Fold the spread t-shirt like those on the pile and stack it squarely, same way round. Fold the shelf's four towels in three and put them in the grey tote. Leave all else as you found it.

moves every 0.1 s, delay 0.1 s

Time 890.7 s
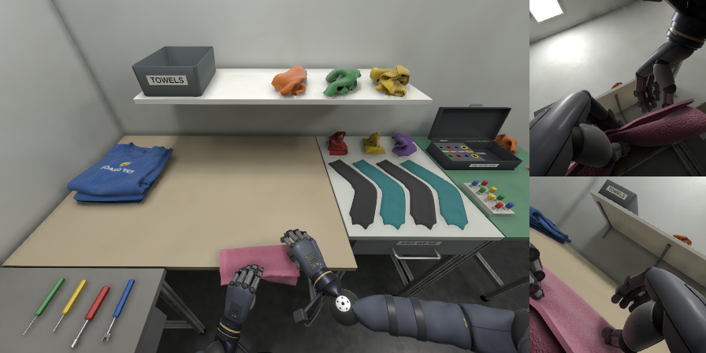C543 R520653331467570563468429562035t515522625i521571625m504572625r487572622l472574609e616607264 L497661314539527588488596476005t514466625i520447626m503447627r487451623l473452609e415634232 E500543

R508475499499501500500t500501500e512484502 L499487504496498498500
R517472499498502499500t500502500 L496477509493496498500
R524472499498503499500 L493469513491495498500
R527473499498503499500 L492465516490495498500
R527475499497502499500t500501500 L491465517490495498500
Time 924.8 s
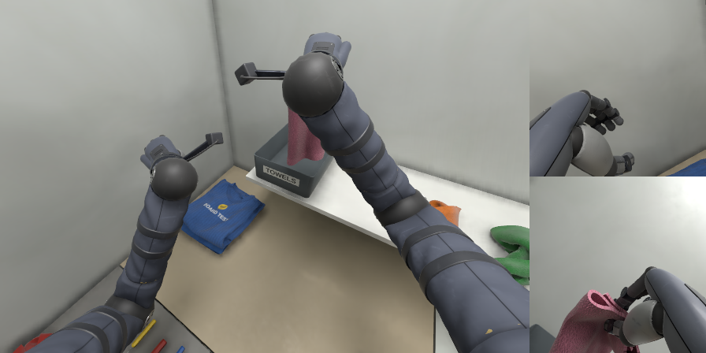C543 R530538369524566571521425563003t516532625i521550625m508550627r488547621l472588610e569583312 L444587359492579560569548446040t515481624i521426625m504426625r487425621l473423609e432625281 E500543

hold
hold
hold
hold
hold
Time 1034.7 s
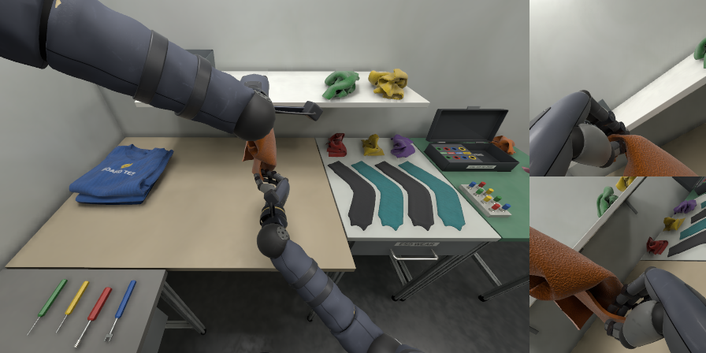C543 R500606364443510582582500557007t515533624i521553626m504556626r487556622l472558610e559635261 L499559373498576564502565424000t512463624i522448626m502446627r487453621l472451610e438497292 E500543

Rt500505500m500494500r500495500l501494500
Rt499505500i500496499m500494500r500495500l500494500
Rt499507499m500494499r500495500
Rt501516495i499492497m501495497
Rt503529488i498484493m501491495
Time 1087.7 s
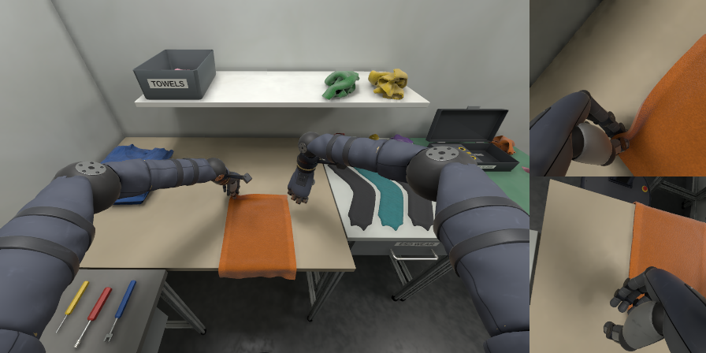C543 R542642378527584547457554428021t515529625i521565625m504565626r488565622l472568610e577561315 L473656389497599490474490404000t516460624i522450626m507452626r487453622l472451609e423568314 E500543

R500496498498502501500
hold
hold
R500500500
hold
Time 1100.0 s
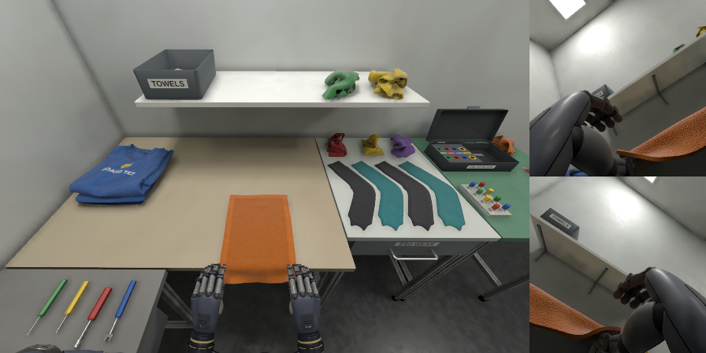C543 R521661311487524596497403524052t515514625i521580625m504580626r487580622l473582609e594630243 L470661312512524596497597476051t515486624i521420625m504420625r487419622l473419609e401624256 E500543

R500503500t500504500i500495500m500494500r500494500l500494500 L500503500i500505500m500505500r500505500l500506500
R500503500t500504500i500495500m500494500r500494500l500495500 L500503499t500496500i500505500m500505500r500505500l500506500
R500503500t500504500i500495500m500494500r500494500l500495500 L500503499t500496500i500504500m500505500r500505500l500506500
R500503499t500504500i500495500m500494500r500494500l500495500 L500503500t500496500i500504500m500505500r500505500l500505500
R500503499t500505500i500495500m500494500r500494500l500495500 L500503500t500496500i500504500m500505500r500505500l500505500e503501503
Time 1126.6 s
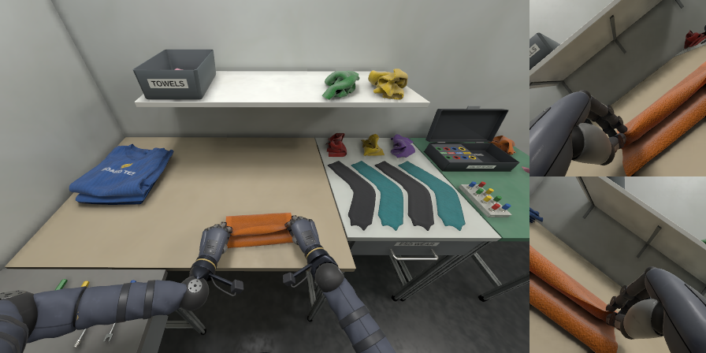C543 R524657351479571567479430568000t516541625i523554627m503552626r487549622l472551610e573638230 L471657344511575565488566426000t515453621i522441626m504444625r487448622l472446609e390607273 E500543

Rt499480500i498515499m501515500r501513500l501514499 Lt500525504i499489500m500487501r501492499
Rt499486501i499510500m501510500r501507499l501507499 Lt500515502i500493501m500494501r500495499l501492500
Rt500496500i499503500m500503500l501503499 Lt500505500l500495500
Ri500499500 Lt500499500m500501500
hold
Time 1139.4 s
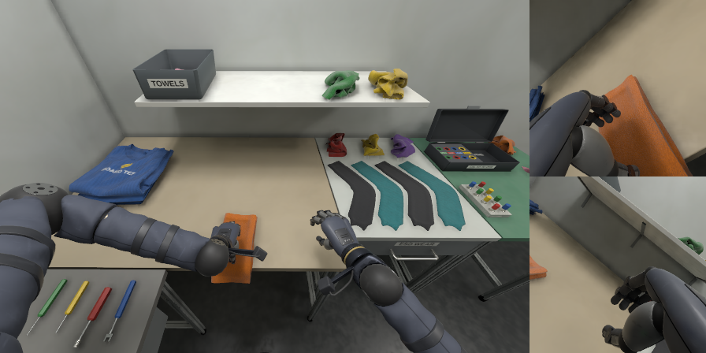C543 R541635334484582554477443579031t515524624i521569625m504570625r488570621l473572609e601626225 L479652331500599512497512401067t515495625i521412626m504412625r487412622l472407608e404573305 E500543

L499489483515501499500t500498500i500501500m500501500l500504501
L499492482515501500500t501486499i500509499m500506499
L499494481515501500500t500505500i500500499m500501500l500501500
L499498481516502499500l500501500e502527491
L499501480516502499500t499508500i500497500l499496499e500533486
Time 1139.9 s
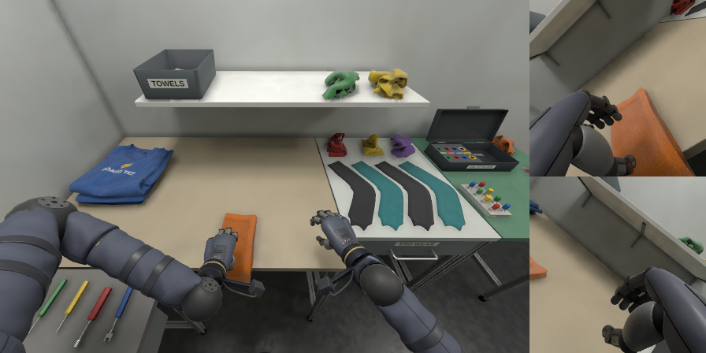C543 R541635334484582554477443579031t515524624i521569625m504570625r488570621l473572609e601626225 L478646322502593538496538407052t516484624i521418625m504416625r487414622l473416611e404581303 E500543

L498503479515501499500m500499500e500535482
L499504478515501499500e501534481
L499506478516501499500l500499499e502533480
L499507479516501499500l500499499e502531479
L499508480515501499500l500500499e501529478
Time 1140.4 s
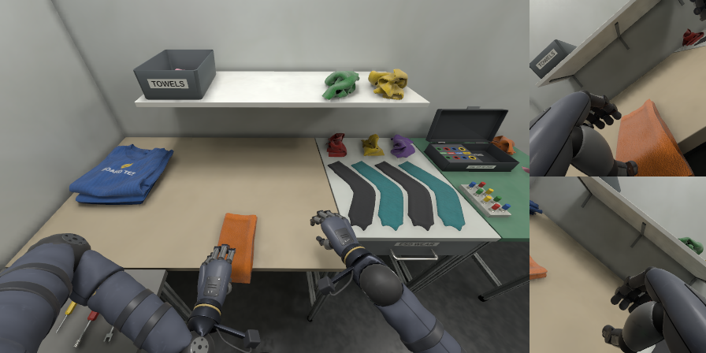C543 R541635334484582554477443579031t515524624i521569625m504570625r488570621l473572609e601626225 L477647312505578563495563422062t515492624i521415625m504415625r487414622l473414610e405599294 E500543

L499509482515502499500l499496499e501526478
L498511485516501499500e501524478
L498513487516501499500e503523477
L499519488516501499500l500500499e505523475
L499525490515500498500l500500499e508524474
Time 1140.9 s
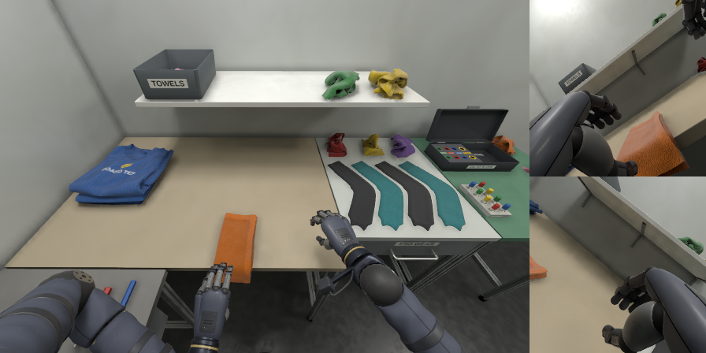C543 R541635334484582554477443579031t515524624i521569625m504570625r488570621l473572609e601626225 L476652304508556582495583444062t515492624i521415625m504415625r487414622l473414610e405612282 E500543

L499529492514500498500e510523474
L499528494512500499500l499495498e510521475
L499522496509500500500e508515480
L499515498505500500500e506510487
L499508499502500500500
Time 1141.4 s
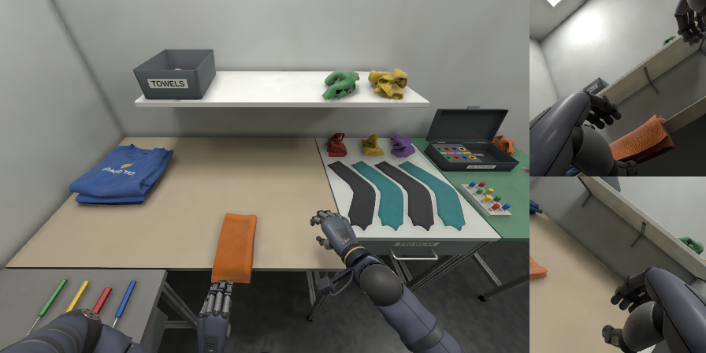C543 R541635334484582554477443579031t515524624i521569625m504570625r488570621l473572609e601626225 L476664300509536593497593464062t515492624i521415625m504415625r487414622l474417611e410624269 E500543

Ll500501500
Ll499496499
hold
L501500501500500500500t500504500i500496500m500496500r500496500l498491497
L501503506501499500500e501503495
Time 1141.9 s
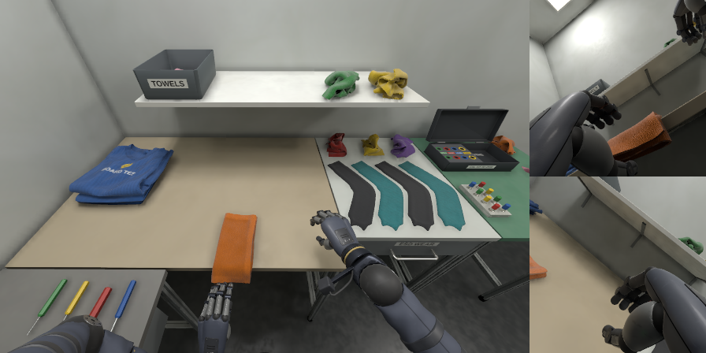C543 R541635334484582554477443579031t515524624i521569625m504570625r488570621l473572609e601626225 L476666300509533594497595468062t515492624i521415625m504415625r487414622l474415610e411625267 E500543

L502506512502498500500e502505490
L502507519e501505489
L503505525e499503491
L502503530l499496499e498502493
L502501531e499502495
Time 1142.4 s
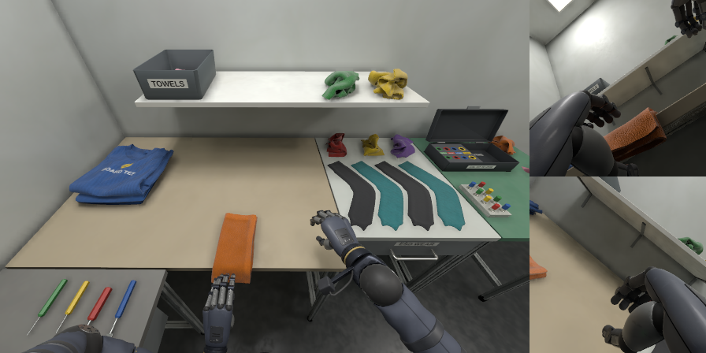C543 R541635334484582554477443579031t515524624i521569625m504570625r488570621l473572609e601626225 L477669308507531595498595469069t515495624i521411625m504411625r487410622l473413610e412627263 E500543

L501499527
L500498522
L500495513
L500491504
L500489497
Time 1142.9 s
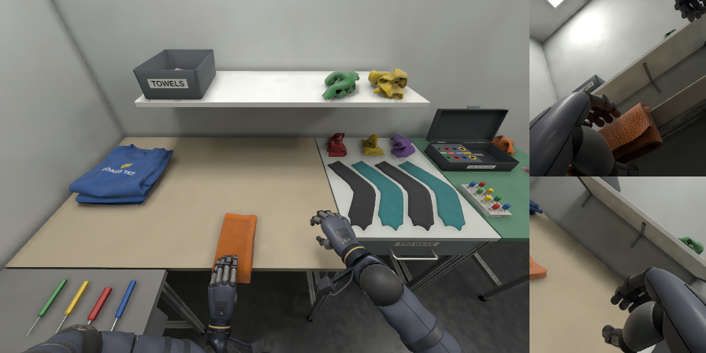C543 R541635334484582554477443579031t515524624i521569625m504570625r488570621l473572609e601626225 L477668321507531595498595469070t515496624i521411625m504411625r487410622l472409609e411627264 E500543

L500488493
L500489492
L500490493
L500494496
hold
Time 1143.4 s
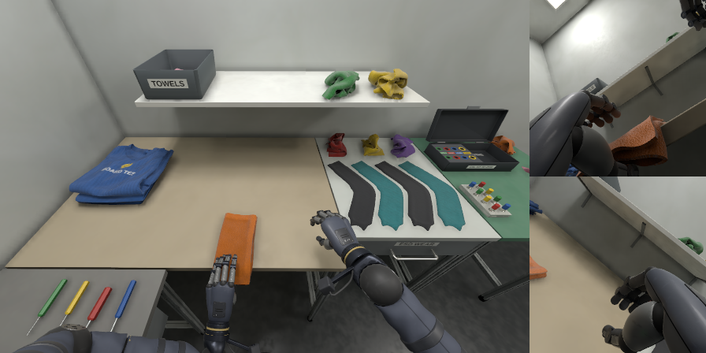C543 R541635334484582554477443579031t515524624i521569625m504570625r488570621l473572609e601626225 L477663318507531595498595469070t515496624i521411625m504411625r487410622l472409609e408625264 E500543

hold
hold
L500497495
L500494491
L500493490
L500492491
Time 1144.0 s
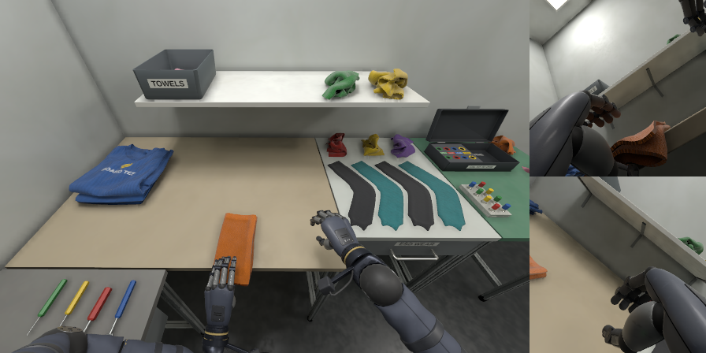C543 R541635334484582554477443579031t515524624i521569625m504570625r488570621l473572609e601626225 L477660315507531595498595469070t515496624i521411625m504411625r487410622l472409609e406625263 E500543

L499493493
L499494496
L500497501
L501499505
L501500507
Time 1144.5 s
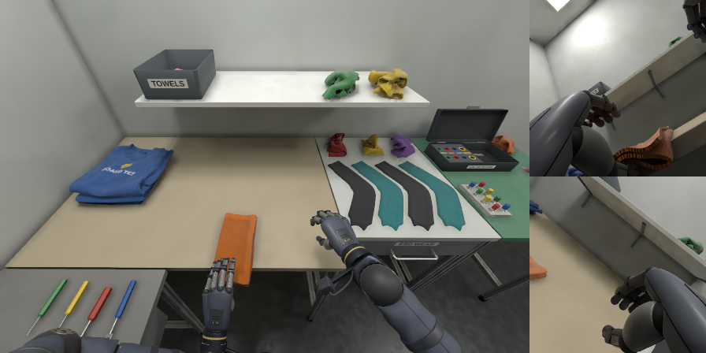C543 R541635334484582554477443579031t515524624i521569625m504570625r488570621l473572609e601626225 L477657313507531595498595469070t515496624i521411625m504411625r487410622l472409609e405624262 E500543

L500501507
hold
hold
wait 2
L500501500t500495500i500506500m500505500r500505500l500505501
L500502500
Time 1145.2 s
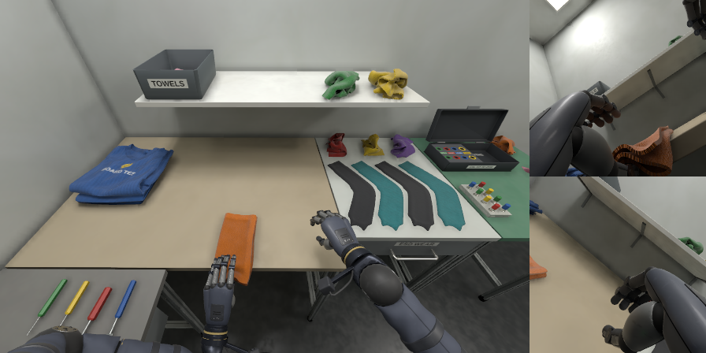C543 R541635334484582554477443579031t515524624i521569625m504570625r488570621l473572609e601626225 L477658316507531595498595469070t515496624i521411625m504411625r487410622l472409609e405624263 E500543

L500503499t500495500i500506500m500505500r500505500l500505500
L500503499t500496500i500506500m500505500r500505500l500504500
L500503499t500496500i500505500m500505500r500505500l500504500
L500503499t500496500i500505500m500505500r500505500l500505500
L500503499t500496500i500505500m500505500r500505500l500504500
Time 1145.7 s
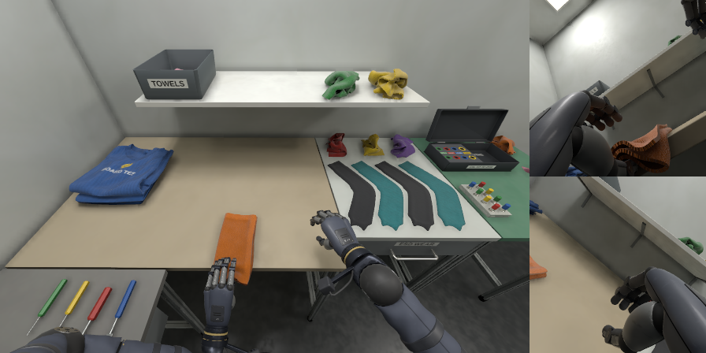C543 R541635334484582554477443579031t515524624i521569625m504570625r488570621l473572609e601626225 L477659315507531595498595469055t515489624i521420625m504418625r487418622l472417609e406624262 E500543

L500503499t500496500i500505500m500505500r500505500l500504500
L500503499t500496500i500505500m500505500r500505500l500504500
L499504499t500496500i500505500m500505500r500505500l500504500
L499504499t500496500i500504500m500505500r500505500l500504500
L500503499t500495500i500504500m500505500r500505500l500504500
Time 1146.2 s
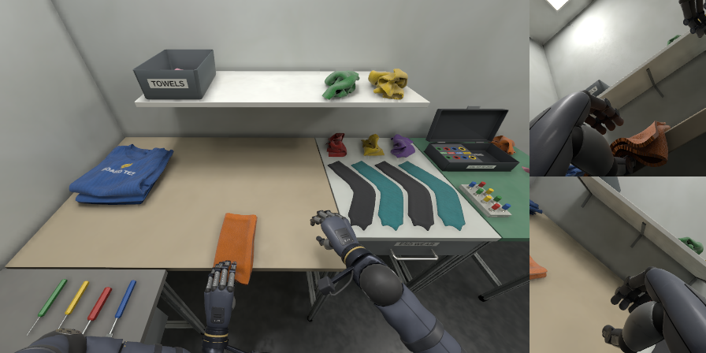C543 R541635334484582554477443579031t515524624i521569625m504570625r488570621l473572609e601626225 L477661315507531595498595469042t515484624i521427625m504426625r487425622l472423609e406625262 E500543

L500502499t500495500i500504500m500505500r500505500l500505500
L500503500t500495500i500504500m500505500r500505500l500504500
L500503500t500495500i500504500m500505500r500505500l500505500
L500503499t500495500i500504500m500505500r500505500l500505500
L500503499t500495500i500504500m500505500r500505500l500505500
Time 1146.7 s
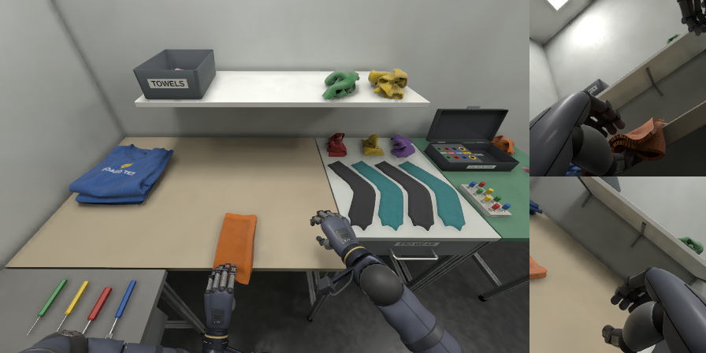C543 R541635334484582554477443579031t515524624i521569625m504570625r488570621l473572609e601626225 L477663314507531595498595469029t515477624i521433625m504433625r488433622l472430609e407626261 E500543

L500503499t500495500i500504500m500505500r500505500l500505500
L500503499t500495500i500504500m500505500r500505500l500506500
L500503499t500495500i500504500m500505500r500505500l500506500
Lt500495500i500505500m500505500r500505500l500506500
Lt500495500i500505500m500505500r500505500l500506500
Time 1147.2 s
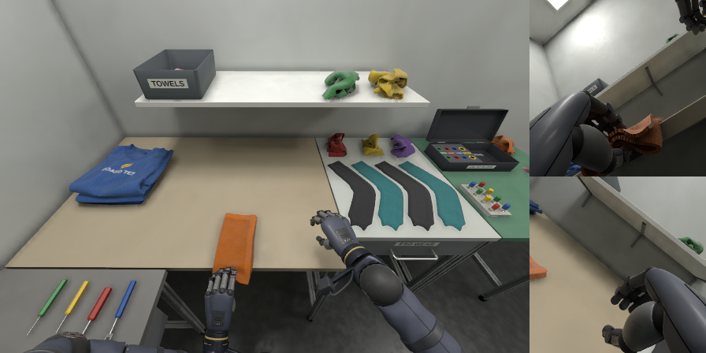C543 R541635334484582554477443579031t515524624i521569625m504570625r488570621l473572609e601626225 L477664314507531595498595469016t515471625i521439625m504440625r487440622l472437609e408626261 E500543

Lt500494500i500505500m500506500r500506500l500506500
Lt500494500i500505500m500506500r500506500l500506500
Lt500493499i500506500m500507499r500506500l500506500
Li500507499m500508498r500506500l500506500
Lt500496499i500508499
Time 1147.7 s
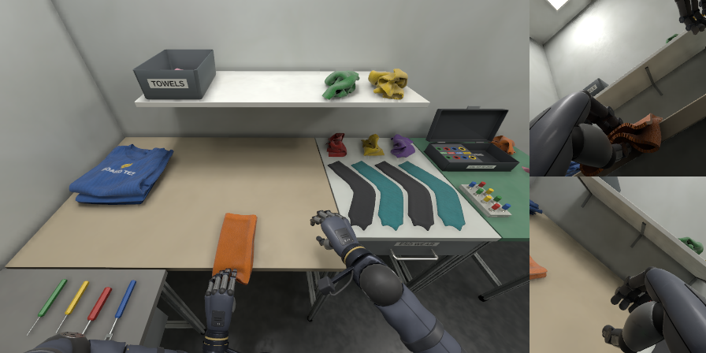C543 R541635334484582554477443579031t515524624i521569625m504570625r488570621l473572609e601626225 L477664314507531595498595469007t515467626i521444626m504446627r487448622l472447610e408626261 E500543

Lt500493498i500505498m501504498r500503499
Lt501479493i499510496m501507496
Lt503466487i498516493m501510495
Lt504458480i498521490m501513493
hold
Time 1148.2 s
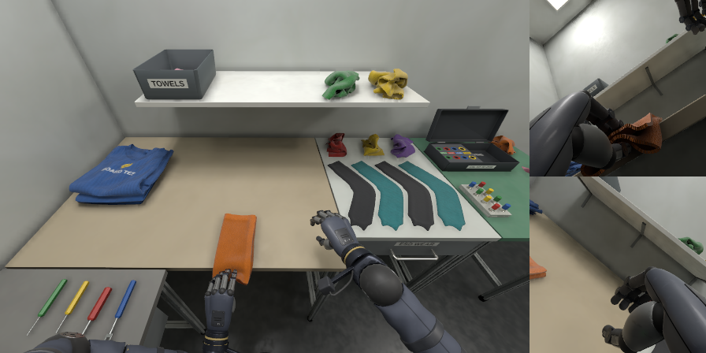C543 R541635334484582554477443579031t515524624i521569625m504570625r488570621l473572609e601626225 L477664314507531595498595469004t515466625i521447626m503448627r487452622l472451610e408626261 E500543

hold
Li499522490
R500499500 L500498501
R501497501 L500493502
R503493502499502500500 L500486503
R505489502499503500500 L500478505499500500500e490491508
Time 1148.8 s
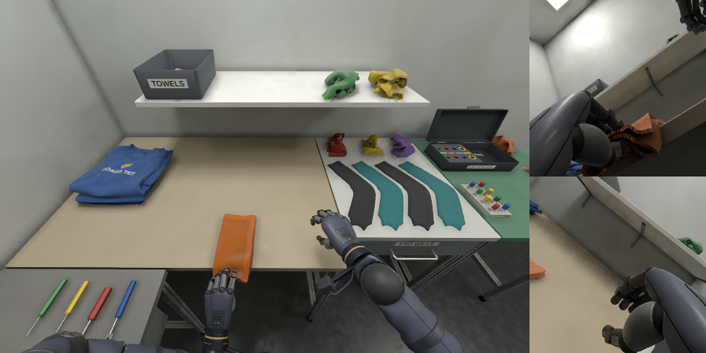C543 R542634334484583554478444579031t515524624i521569625m504570625r488570621l473572609e602626225 L477662314507531595497595469003t515466625i522447626m501448626r487452622l472451610e407626261 E500543

R505486503499504499500 L500471507498500500500
R506485504499504499500 L500467510497500500500
R506483504499505500500 L500466514497500500500
R506483503499505500500 L500466517496499500500
R506482503499505500500 L499466519496499500500e489485512
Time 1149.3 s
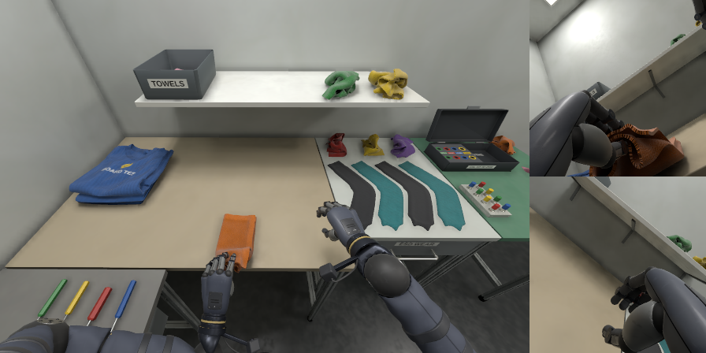C543 R545627336489584554484445582031t515524624i521569625m504570625r488570621l473572609e601627229 L477646320507536593497593464003t515466625i522447626m501449626r487453622l472451610e400620265 E500543

R506482504499505500500 L499467521496500500500e489484514
R505482504499504500500 L499468522496500500500e491485513
R504483504498504499500 L498469523496499500500e492486512
R504482503499505499500 L499470524495499500500e494486512
R504482503499505500500 L498471525495499500500e495486513
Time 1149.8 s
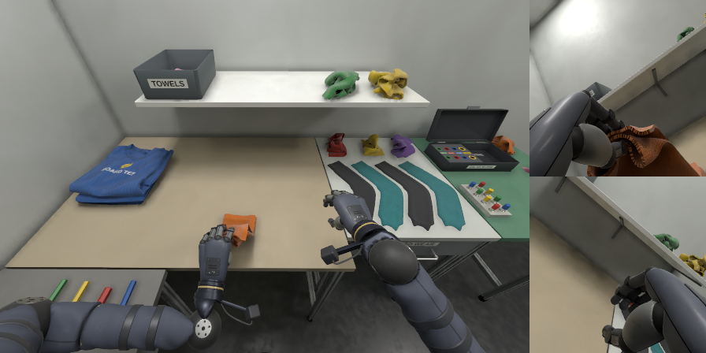C543 R548618337493585552490447584031t515524624i521569625m504570625r488570621l473572609e599628237 L477631330506543590498590457003t515466625i522447626m501449626r487453621l472451610e395612272 E500543

R504482504499505500500 L497471526495499500500e496486514
R503482504499506500500 L497472526495499501500e497485514
R502482503499506500500 L497472526495499501500e498484514
R502482503499506500500 L496471525495498500500e498484515
R503482503498506500500 L496470523495498500500e499484515
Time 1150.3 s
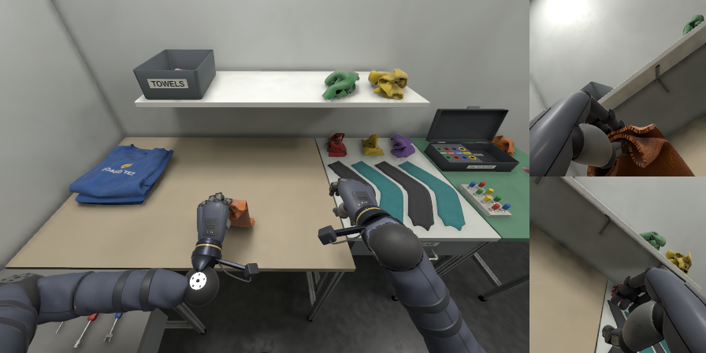C543 R550607339499586551500449586031t515524624i521569625m504570625r488570621l473572609e594630247 L475614345504552585498585448002t515466625i522448626m501449626r487453621l472451610e393604279 E500543

R503481504498506500500 L495469522495498500500e499484514
R502481504499506500500 L493469522495497500500e499483514
R502481503499506500500 L492469521495497500500e500482513
R502482503499506499500 L492469519496497499500e500482512
R501484503499505499500 L492472517497498499500
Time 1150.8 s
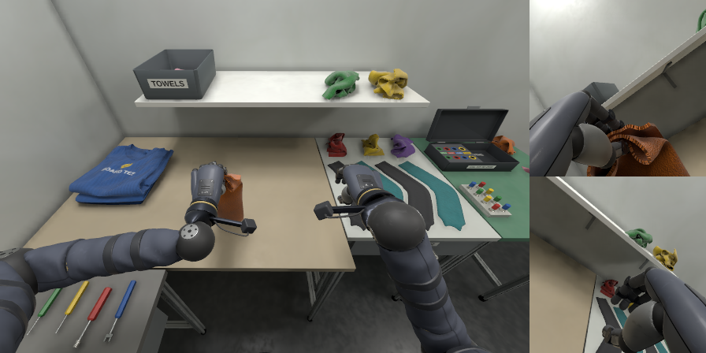C543 R552597341505587549510451587031t515524624i521569625m504570625r488570621l473572609e589628262 L472598357500560580500580440002t515466625i522448626m501449626r487453621l472451610e392595287 E500543

R501487502499504500500 L493477514497498500500
R500490502499503500500 L495483510497498500500
R500494501 L497490505
L499496502
hold
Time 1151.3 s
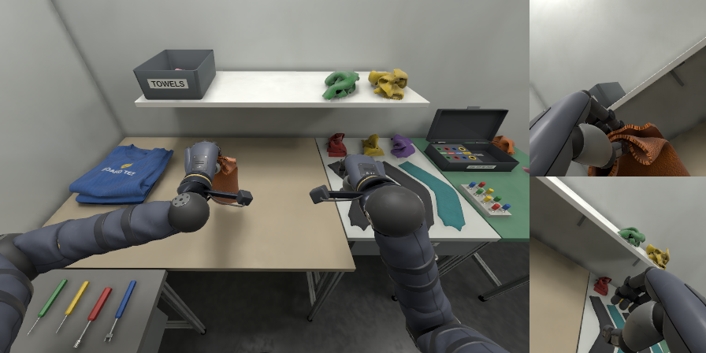C543 R552592342508588547514452587031t515524624i521569625m504570625r488570621l473572609e585626271 L469589363498564577503577436002t515466625i522448626m501449626r487453621l472451610e392589290 E500543

hold
hold
hold
hold
hold
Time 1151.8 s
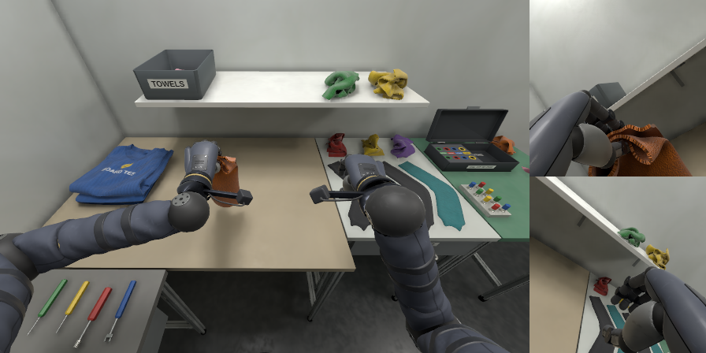C543 R552592342508588547514452587031t515524624i521569625m504570625r488570621l473572609e585626271 L469589363498564577503577436002t515466625i522448626m501449626r487453621l472451610e392588291 E500543

hold
hold
hold
hold
hold
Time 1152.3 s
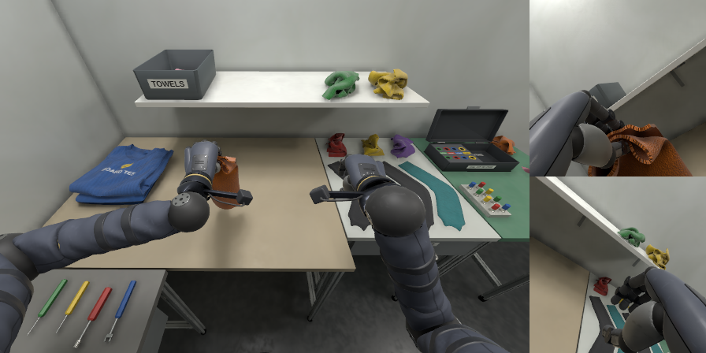C543 R552592342508588547514452587031t515524624i521569625m504570625r488570621l473572609e585626271 L469589363498564577503577436002t515466625i522448626m501449626r487453621l472451610e392589291 E500543

hold
hold
hold
hold
hold
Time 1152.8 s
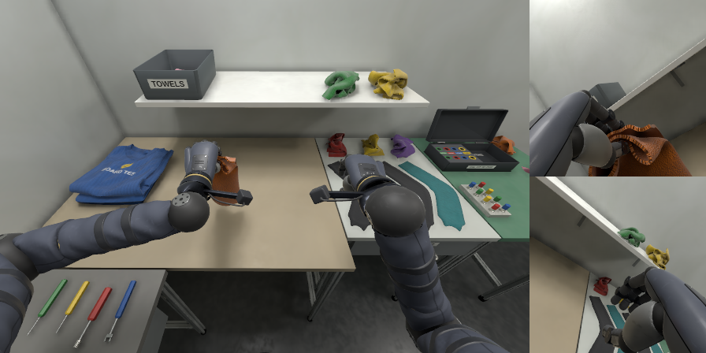C543 R552592342508588547514452587031t515524624i521569625m504570625r488570621l473572609e585626271 L469589363498564577503577436002t515466625i522448626m501449626r487453621l472451610e392589291 E500543

hold
hold
hold
hold
hold
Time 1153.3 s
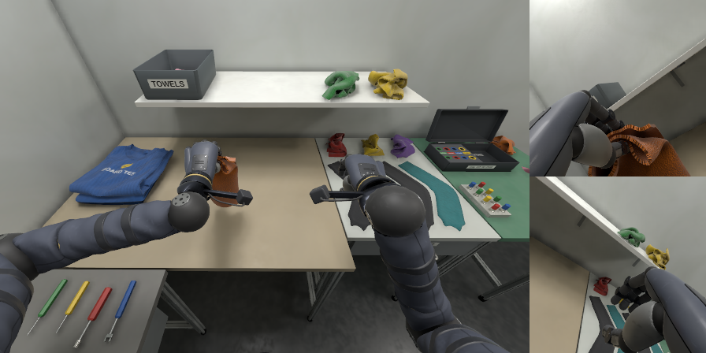C543 R552592342508588547514452587031t515524624i521569625m504570625r488570621l473572609e585626271 L469589363498564577503577436002t515466625i522448626m501449626r487453621l472451610e392589291 E500543

hold
hold
hold
hold
hold
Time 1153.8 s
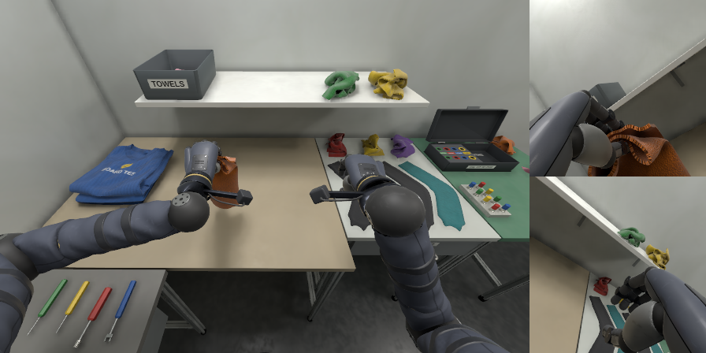C543 R552592342508588547514452587031t515524624i521569625m504570625r488570621l473572609e585626271 L469589363498564577503577436002t515466625i522448626m501449626r487453621l472451610e392589291 E500543

hold
hold
hold
hold
hold
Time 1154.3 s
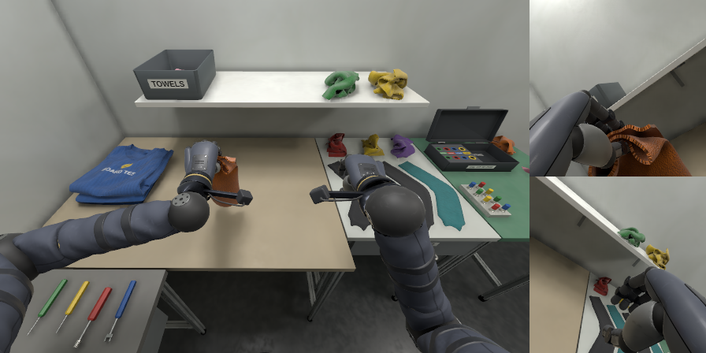C543 R552592342508588547514452587031t515524624i521569625m504570625r488570621l473572609e585626271 L469589363498564577503577436002t515466625i522448626m501449626r487453621l472451610e392589291 E500543

hold
hold
L497495502
L494490505
L489483510499499500500
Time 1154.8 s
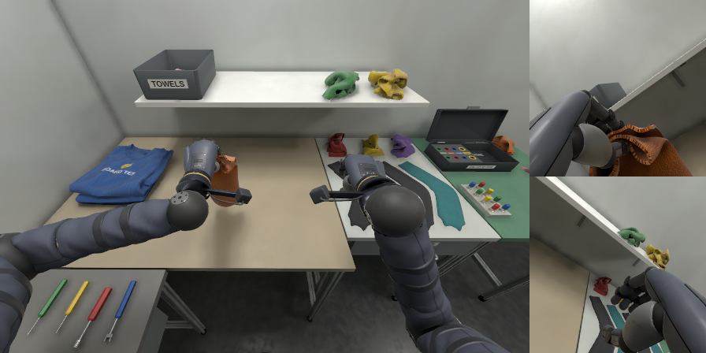C543 R552592342508588547514452587031t515524624i521569625m504570625r488570621l473572609e585626271 L468588363498564577503577436002t515466625i522448626m501449626r487453621l472451610e392588291 E500543

L485477514499498500500
L481472516e490480500
L480469517500499500500e490478500
L479467518499498500500e491479500
L478468519499498500500
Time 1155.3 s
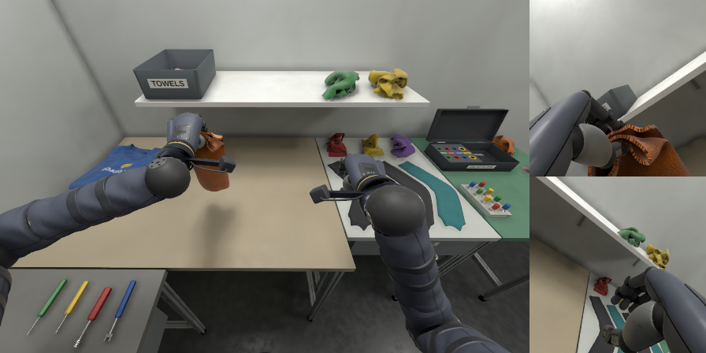C543 R552592342508588547514452587031t515524624i521569625m504570625r488570621l473572609e585626271 L460575371496564576504577436002t515466625i522448626m501449626r487453621l472451610e388579291 E500543

L478468519500498500500
R500500500 L478469518500498500500
L478469518499498500500
L478468518
L477468518500499500500e498482501
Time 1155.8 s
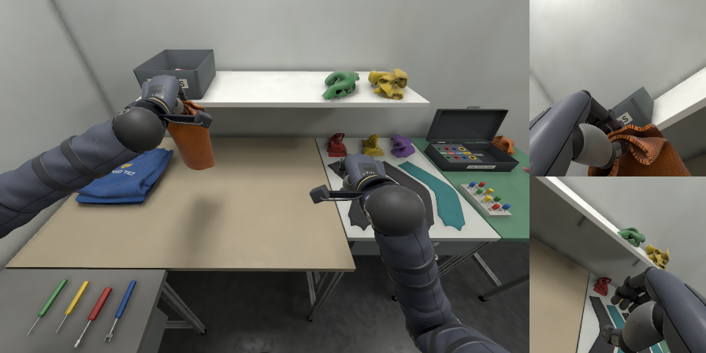C543 R552592342508588547514452587031t515524624i521569625m504570625r488570621l473572609e585626271 L447557382493566575506575434002t515466625i522448626m501449626r487453621l472451610e385571291 E500543

L477470517500498500500e498482501
L479472516500498500500
L482476514
L487482510500499500500
L491488506
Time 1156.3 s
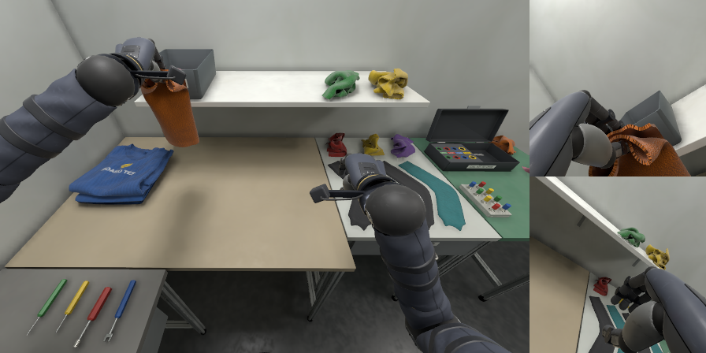C543 R552592342508588547514452587031t515524624i521569625m504570625r488570621l473572609e584625272 L436542391492566574508575434002t515466625i522448626m501449626r487453621l472451610e385562292 E500543

L496493503
hold
hold
hold
hold
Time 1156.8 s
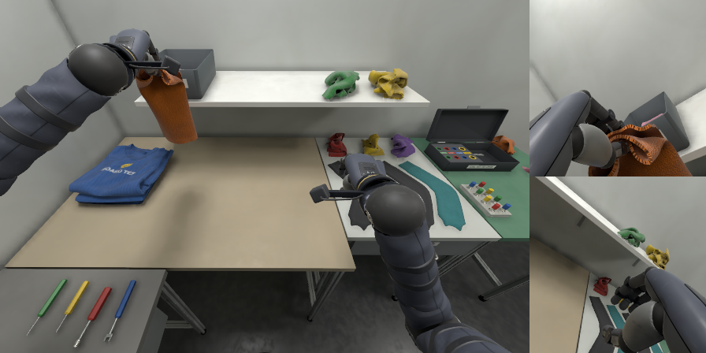C543 R552592342508588547514452587031t515524624i521569625m504570625r488570621l473572609e584625272 L435540392491566575508575434002t515466625i522448626m501449626r487453621l472451610e385561292 E500543

hold
hold
R500498500e502497499 L500498500
R500494500e502493499 L500494500e499493499
R500488500e501488500 L500488499e499487499
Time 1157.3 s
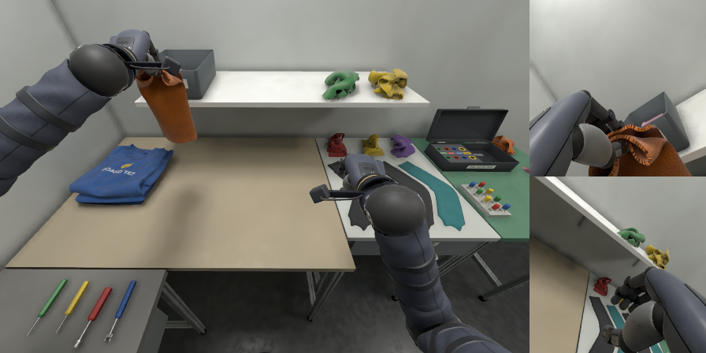C543 R552592342508588547514452587031t515524624i521569625m504570625r488570621l473572609e585626272 L435540392491566575508575434002t515466625i522448626m501449626r487453621l472451610e385561292 E500543

R500483499e500483500 L500483499e500483500
R500478499e500479501 L500478499e500479500
R500474499e499477504 L500474500e501477501
R500474500e498477505 L500473500e501477501
R500477500e499478502 L500477500e501478501
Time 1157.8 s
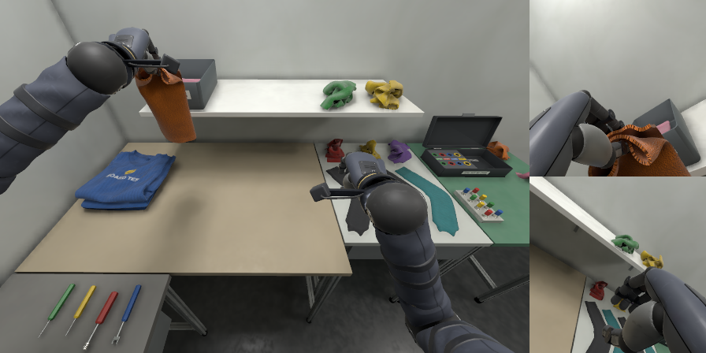C543 R552590342508588547514452587031t515524624i521569625m504570625r488570621l473572609e585626273 L435538392491566575508575434002t515466625i522448626m501449626r487453621l472451610e385561292 E500543

R500479500e500479500 L500479500e500479500
R500479500e500479500 L500479499e500479500
R500479500e500479500 L500478499e500479500
R500480500e500480498 L500480500e500479500
R500480500e501480498 L500480500e500479500
